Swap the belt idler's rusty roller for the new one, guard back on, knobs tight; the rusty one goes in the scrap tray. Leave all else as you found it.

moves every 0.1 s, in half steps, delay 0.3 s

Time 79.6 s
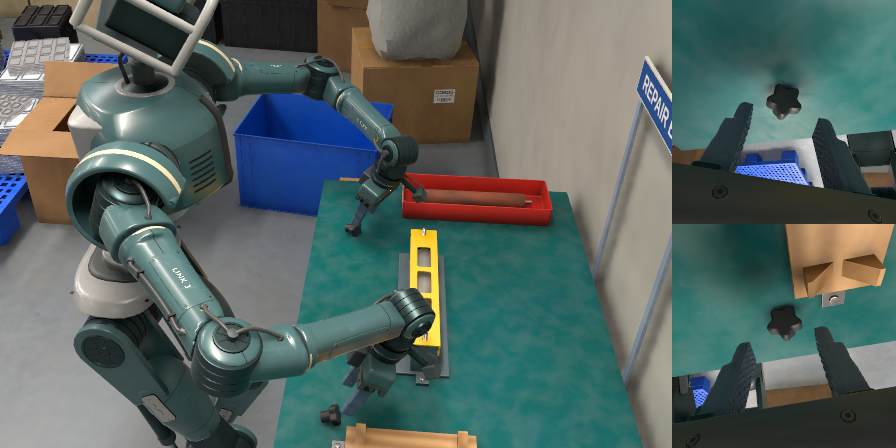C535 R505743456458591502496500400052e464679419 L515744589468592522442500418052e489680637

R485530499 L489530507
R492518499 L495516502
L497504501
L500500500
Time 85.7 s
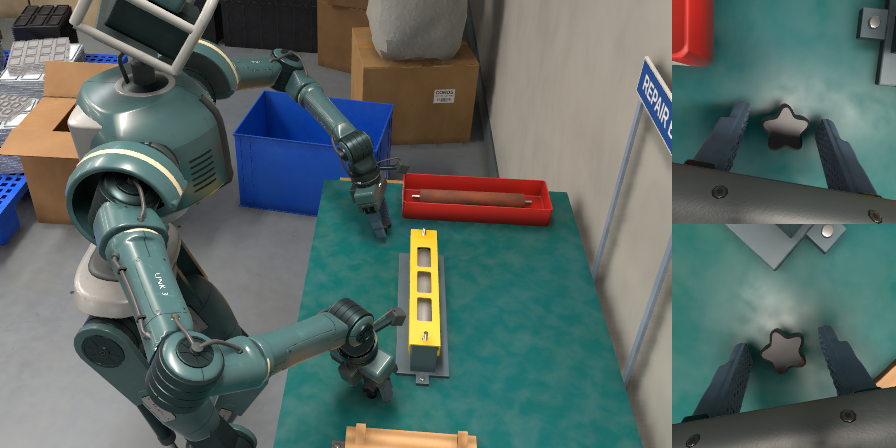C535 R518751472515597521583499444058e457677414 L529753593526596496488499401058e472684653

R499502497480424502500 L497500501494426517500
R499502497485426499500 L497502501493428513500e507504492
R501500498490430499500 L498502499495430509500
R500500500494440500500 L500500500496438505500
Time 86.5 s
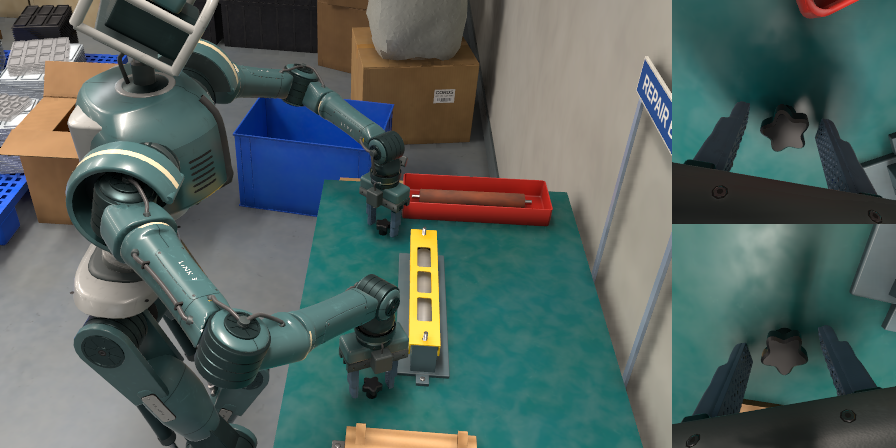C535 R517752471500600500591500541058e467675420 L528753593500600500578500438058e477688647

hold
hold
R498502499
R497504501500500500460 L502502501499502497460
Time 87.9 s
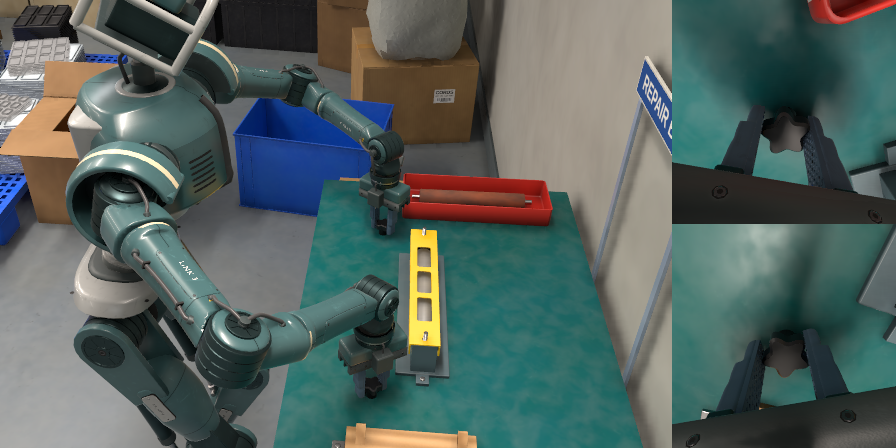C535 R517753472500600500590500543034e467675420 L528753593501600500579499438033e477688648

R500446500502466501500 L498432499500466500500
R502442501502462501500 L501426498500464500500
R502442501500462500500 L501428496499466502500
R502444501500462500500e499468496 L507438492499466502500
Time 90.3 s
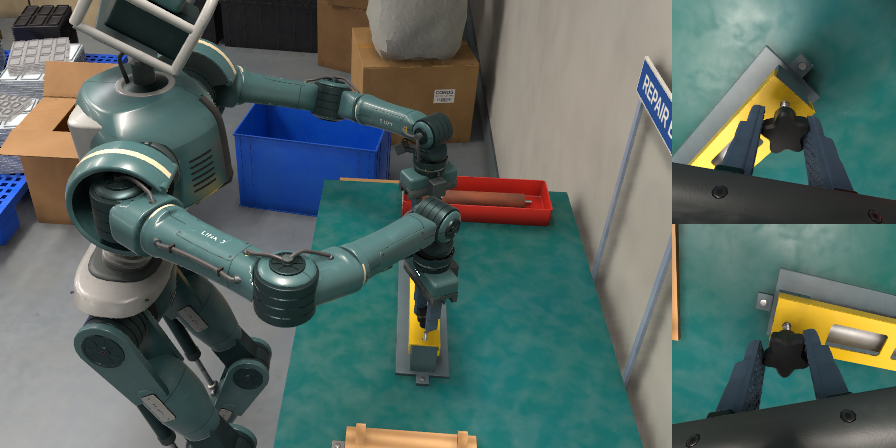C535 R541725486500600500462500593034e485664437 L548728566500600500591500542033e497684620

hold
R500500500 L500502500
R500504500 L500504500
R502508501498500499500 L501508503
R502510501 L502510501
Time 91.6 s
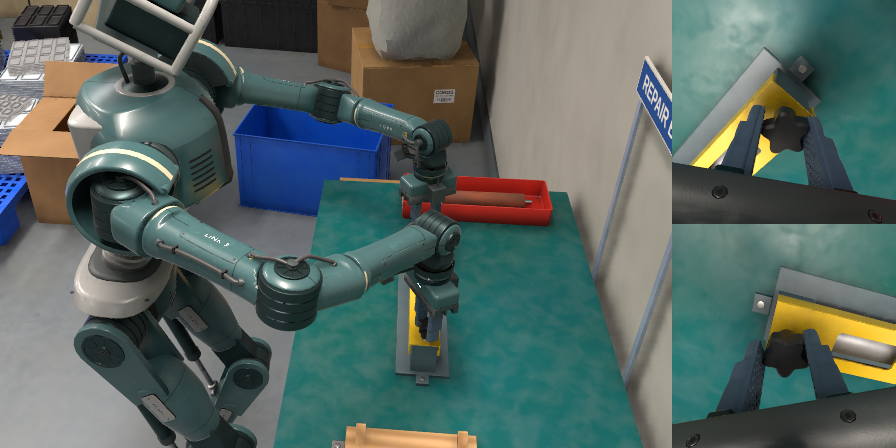C535 R542731486501600500462501592034e485667438 L548732566500600500591500542033e497686620

hold
R500504500500544500500 L502504501500544500500
R500504500500590500500 L502502501500590500500
R500502500500608500500 L502502501500608500500
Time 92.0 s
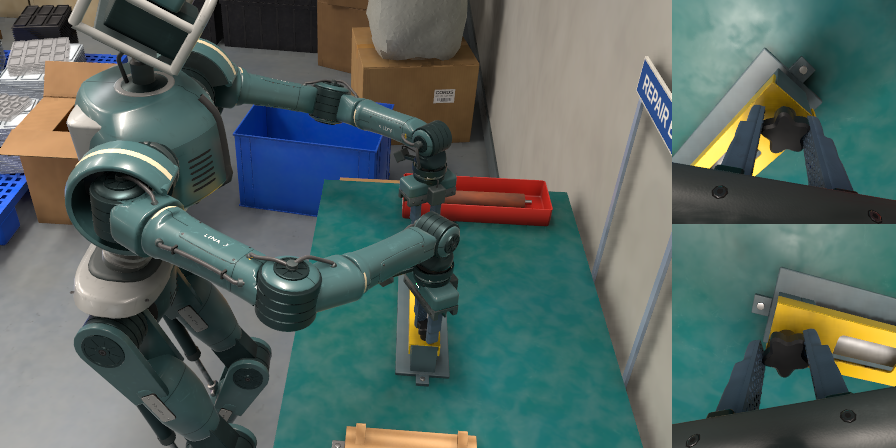C535 R542731486500600500462501592034e485667438 L548732566500600500591500542033e497686620

R500502500500610500500e502494501 L502502501500608500500
R498500499500608500500 L504502501500606500500
R498500499498608499500 L504502501500608500500
R498500499498608499500 L504502501501608498500
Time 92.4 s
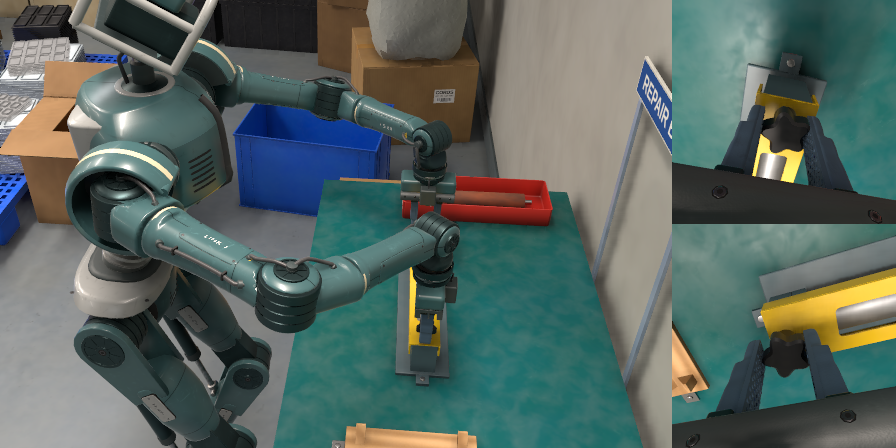C535 R541731487500600500533500594034e485667438 L548732566500600500596500471033e497683621

R498500499500608500500 L504502501501608498500
R498500499500608500500 L504502499500608500500
R496500499498606499500 L504502499500606500500
R496500499498608499500 L504502499501606498500
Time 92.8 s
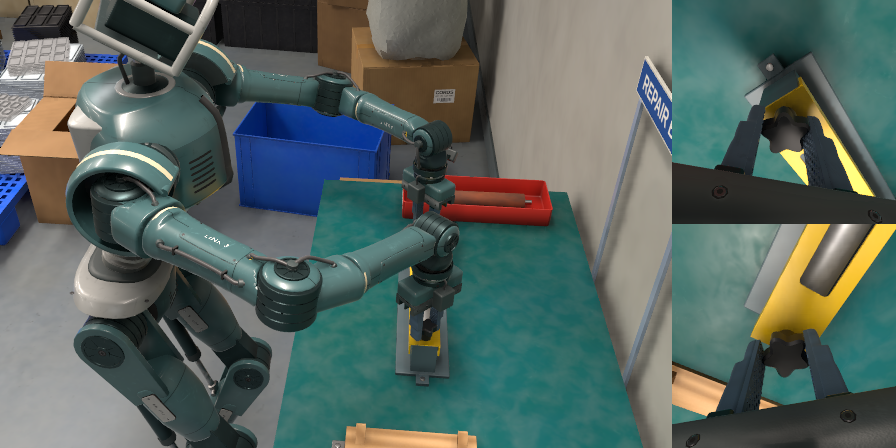C535 R541731487500600500591500541034e485667438 L548733566500600500544500410033e498681622

R496502499498608499500 L503502499501606498500
R496502499498608499500 L503502499501606498500
R496502499498606499500 L503502499501608498500
R496502499498608499500 L503502497501608498500
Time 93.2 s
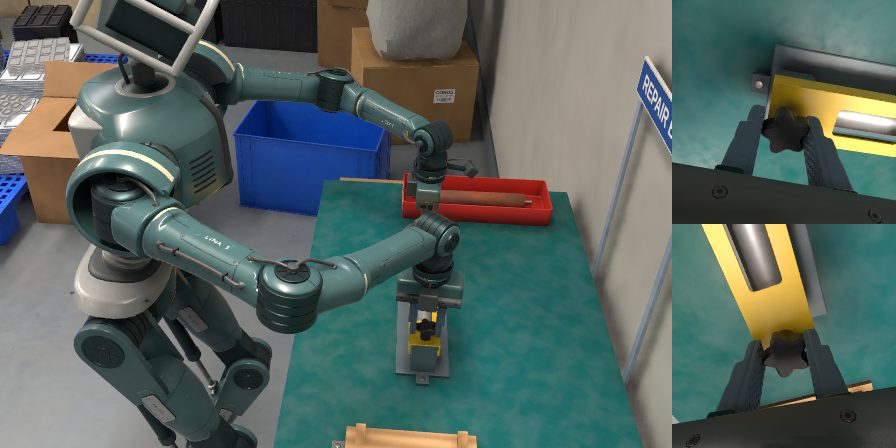C535 R542732487500600500593500463034e485668438 L548733566500600500467500406033e498678622

R496502501498608499500 L503502497501608498500
R496502501497606501500 L501502496501606498500
R496502501499608502500 L501502498501608498500
R496502501499610502500e500496500 L501502498500610500500
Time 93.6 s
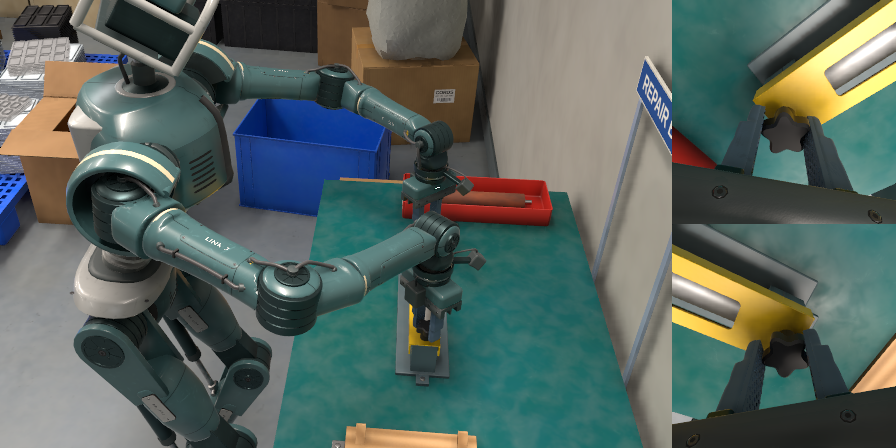C535 R542732487501600500538500407034e485669438 L548733566500600500409500459033e499676622

R496502501499610502500 L501502498500610500500
R496502501499606502500 L501502498501608498500
R495502502499606502500 L501502498501606498500
R497502503499606502500 L501502498500606500500
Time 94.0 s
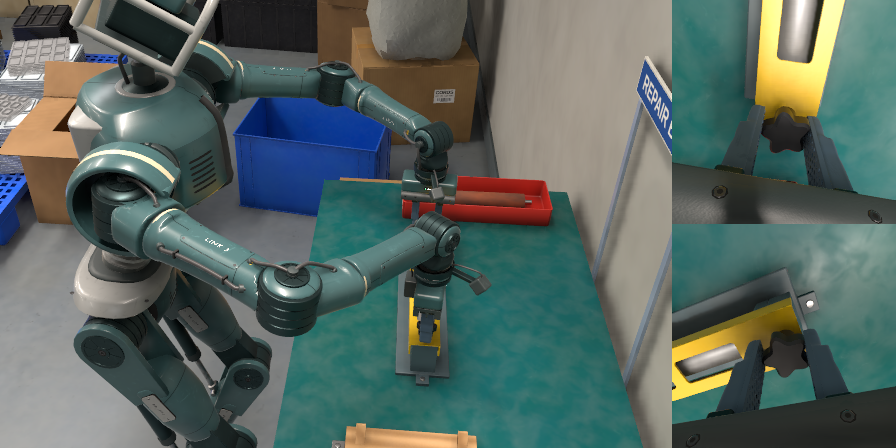C535 R542732487501600500458500409034e485669438 L548733566500600500407500538033e499675622

R497502503500608500500 L500502500500608500500
R497502501500608500500 L500502500500608500500
R497502501500606500500 L500502500500606500500
R497502501500608500500 L500502500500608500500
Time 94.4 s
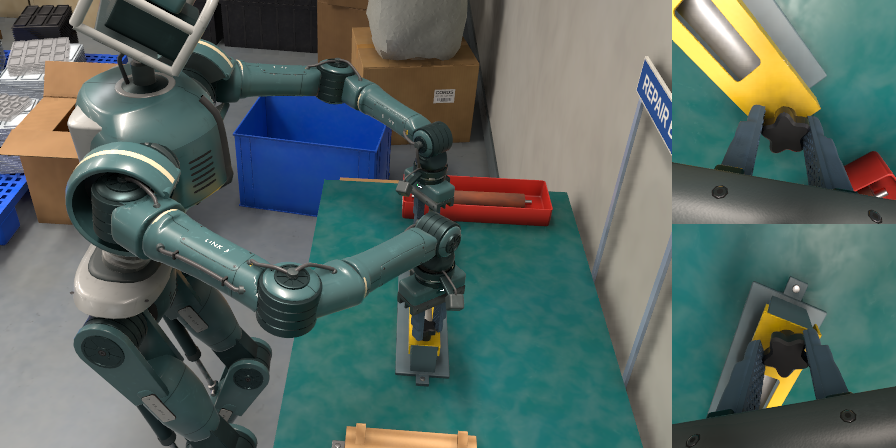C535 R542732487501600500405501467034e485670438 L548733566500600500463500593033e499673623

R499502502500602500500 L500502500500602500500
R499502502500562500500 L500502500500562500500
R499502502500522500500 L500502500500522500500
hold
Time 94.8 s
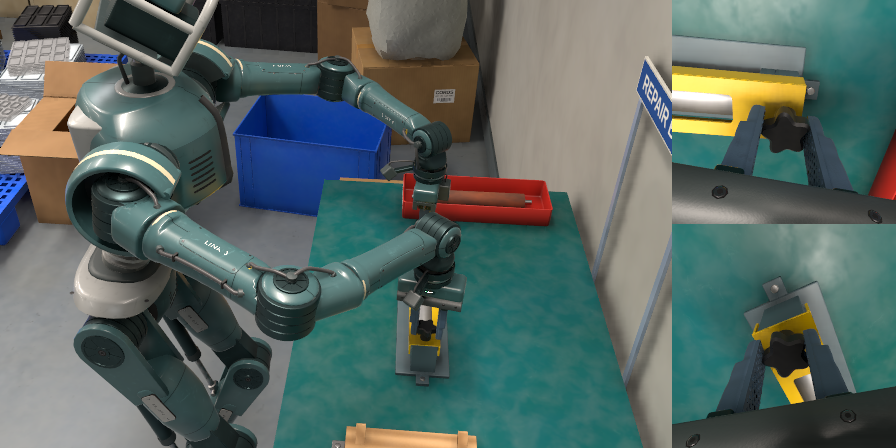C535 R542732486500600500410500544034e484672438 L548733566500600500540500592033e499672623

hold
R501502503500498500517 L502502501500500500517
hold
hold
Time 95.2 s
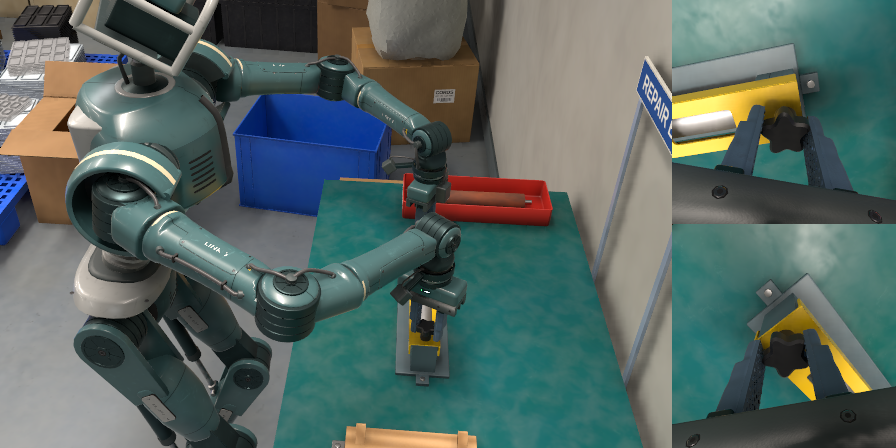C535 R542732486500600500415500552034e484672438 L548733566500600500548500587033e499672623

hold
R498498499500494500500 L498500499500494500500
R500500500500456500500 L500500500500456500500
R500500500500416500500 L500500500500414500500
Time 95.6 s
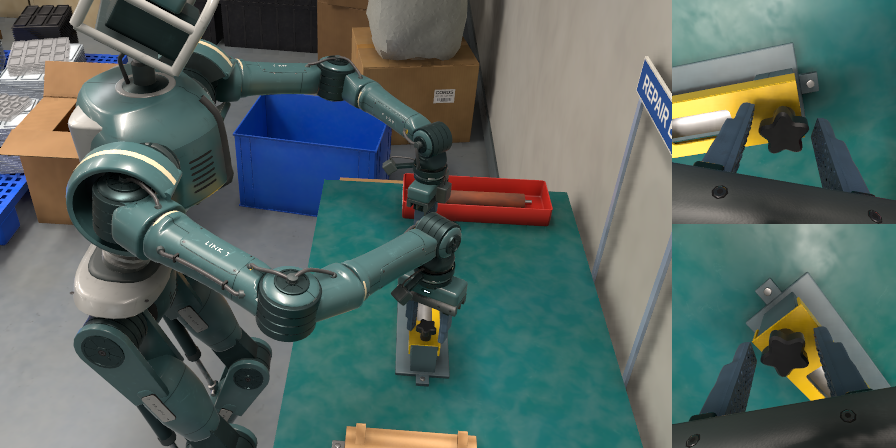C535 R542732487500600500414500552051e484672439 L548733566500600500549500587050e499672623

R500500500500396500500 L500500500500396500500
R500500500500394500500 L500500500500394500500
R500500500500392500500 L502500501500392500500
R500500500499392502500 L502500501500392500500
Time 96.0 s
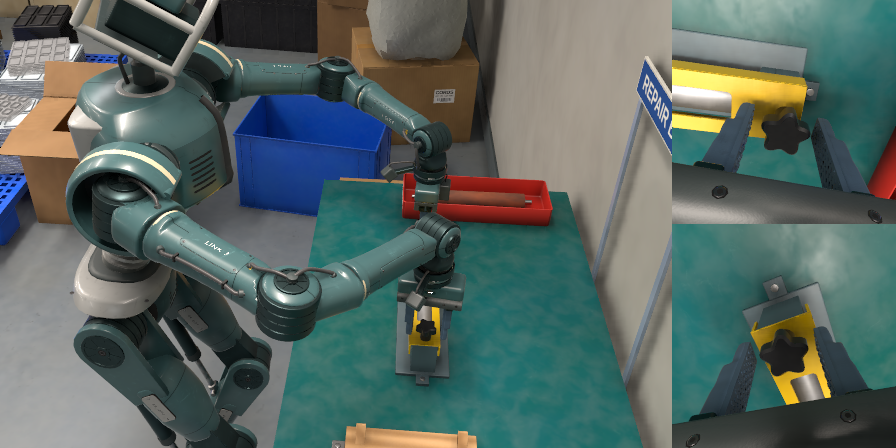C535 R542732487500600500400500502051e484671438 L548733566500600500498500600050e499673623

R500500500499392502500 L500500500500392500500
R499500502502392501500 L500500500498392499500
R499500502502392501500 L500500500498392499500
R498500499500394500500e501488498 L500500500500392500500
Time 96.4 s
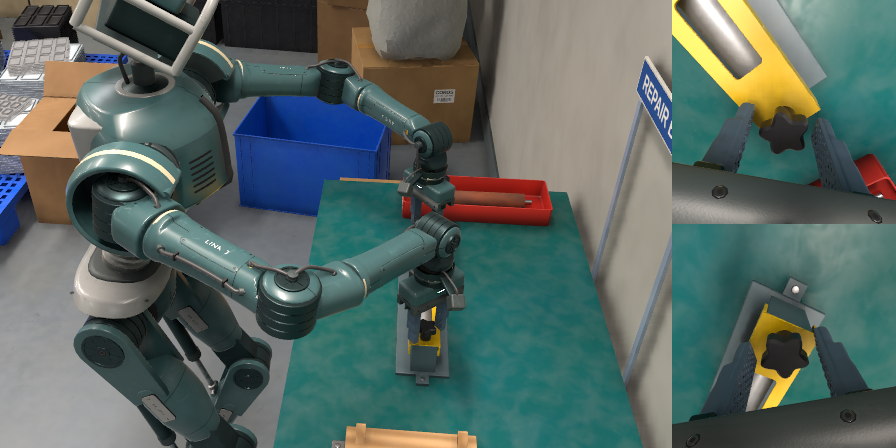C535 R542732487500600499429499429051e485671439 L548733566500600500427500568050e499674623

R500500500500394500500 L500500500500392500500
R500500500500392500500 L500500500500392500500
R500500500500394500500 L500500500500394500500
R500500500500394500500 L502500501500394500500
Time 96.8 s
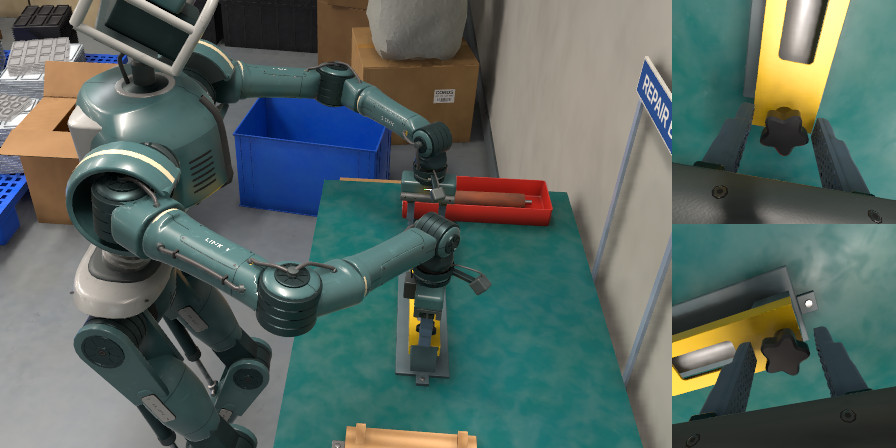C535 R542732487500600499502499400051e485669438 L548733566500600500400500493050e499676623

R500500500501392503500 L502500501500392500500
R499500502501394503500 L500500500500394500500
R499502502500392500500 L500500500498392499500
R498502499500392500500 L500500500498392499500
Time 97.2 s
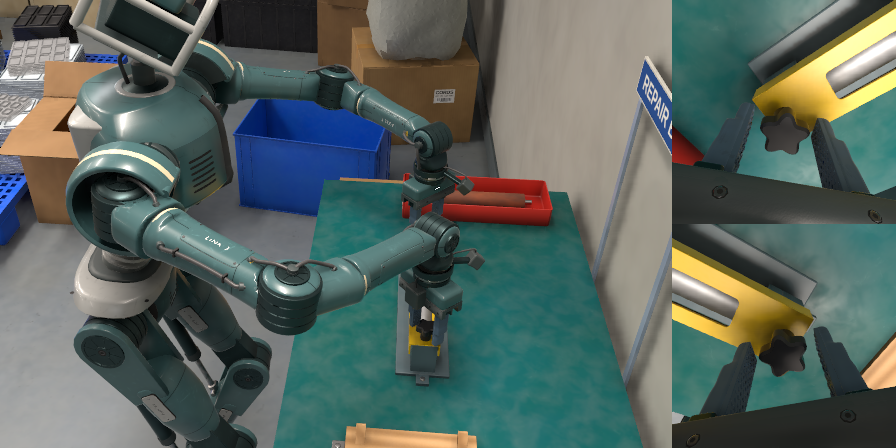C535 R542732487500600500573500432051e485668438 L548733566500600500436500423050e499678622

R498500499500394500500 L499500502500394500500
R500500500502392501500 L500500500500392500500
R500500500500392500500 L500500500500392500500
R500500500500392500500 L502500501500392500500
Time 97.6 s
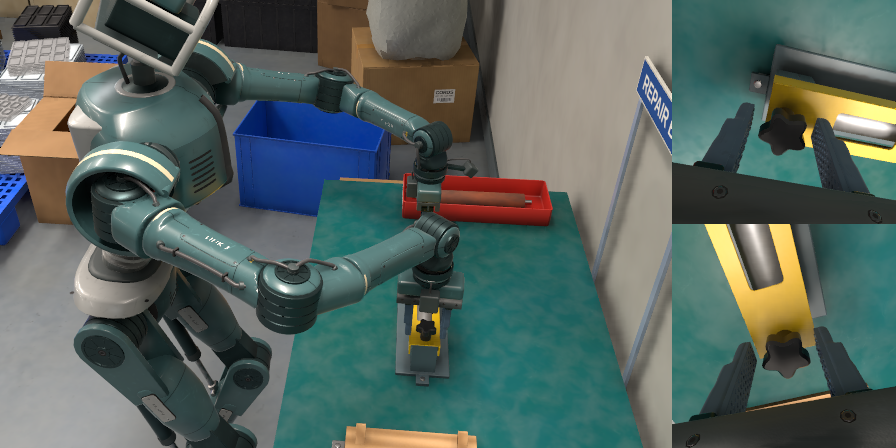C535 R541732487500600500600500506051e485668438 L548733566500600500511500401050e498680622

R500500500499394502500 L500500500500392500500
R500500500499394502500 L500500500500394500500
R500500500500394500500 L500500500500394500500
R500500500502394501500 L500500500498392499500
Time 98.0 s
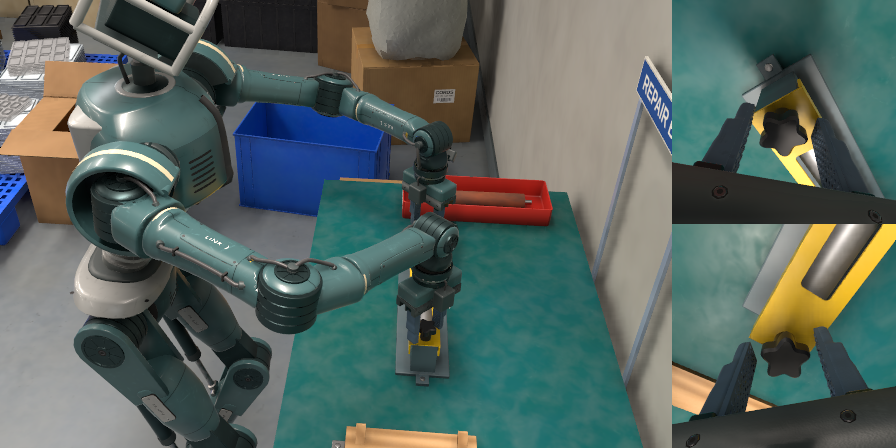C535 R541732487500600500565500576051e485668438 L549733566500600500580500440050e498682621

R500500500500392500500 L500500500500392500500
R500500500500400500500e502488501 L500500500499400502500
R500500500499436502500 L500500500500436500500
L500500500500478500500
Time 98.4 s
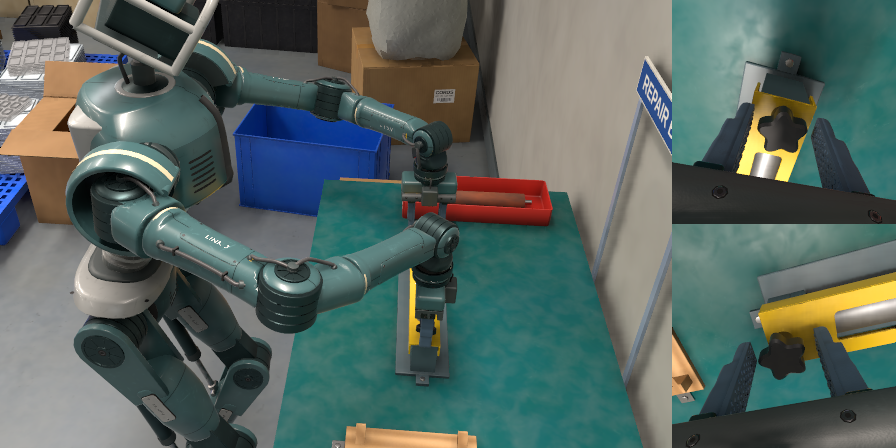C535 R541732487500600500491500600051e485668438 L549733566501600500599499515050e497685620

R500500500500496500500
R500500500500500500460 L500500500500500500460
R500500500500500500460 L500500500500500500460
R499500502500500500460 L500500500500500500460
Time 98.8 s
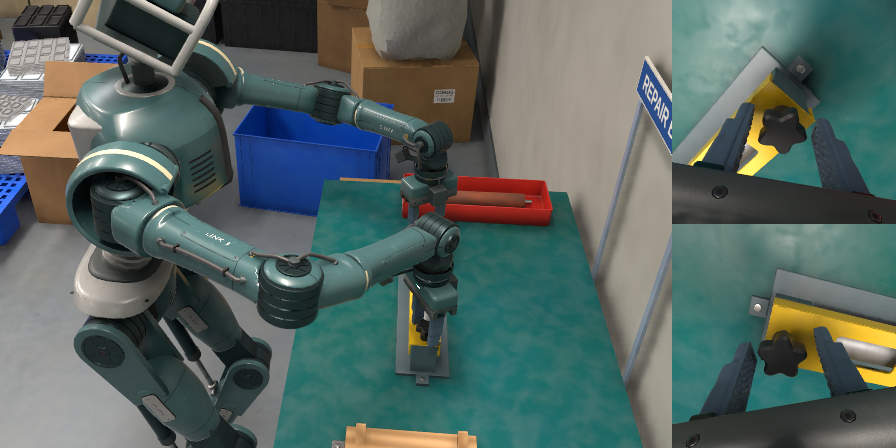C535 R541732487500600500463500593051e485666439 L549733566500600500591500542050e497686620

R500500500500500500460 L500500500500500500460
hold
hold
R500500500500508500500 L502500501500508500500
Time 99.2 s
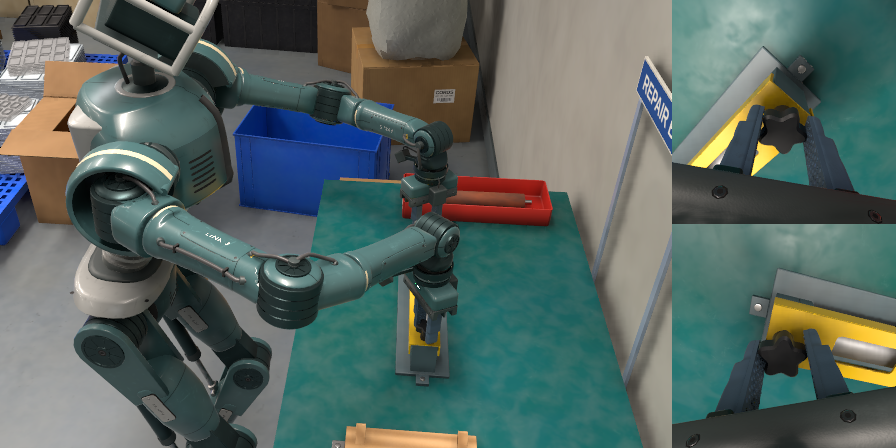C535 R541732487500600500463500593033e485666439 L549733566500600500591500542034e497686620

R500502500500546500500 L502500501500546500500
R500502500500586500500 L502500501500586500500
R500502500500602500500 L503500499500604500500
R500502500498606499500 L503500499500606500500
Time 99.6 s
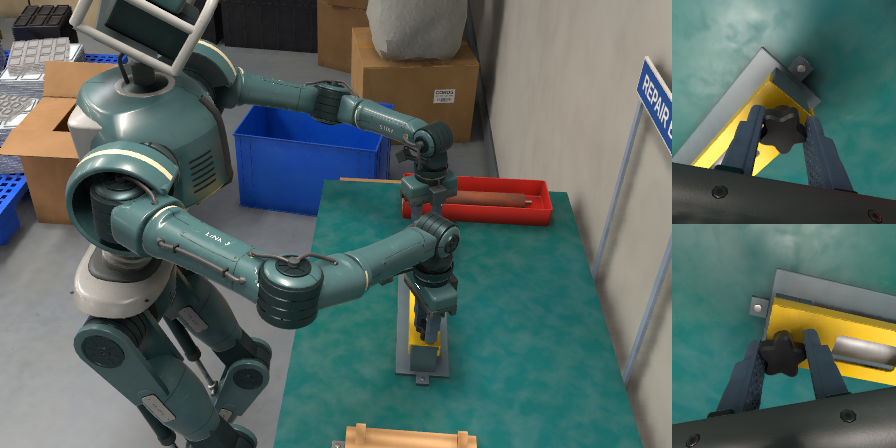C535 R542732487500600500476500597033e485666439 L549733566500600500596500529033e497685620

R500502500498608499500 L501500498500608500500
R500502500498608499500 L500500500501608498500
R501502498498608499500 L501500498501610498500
R499502497498608499500 L501500498500608500500
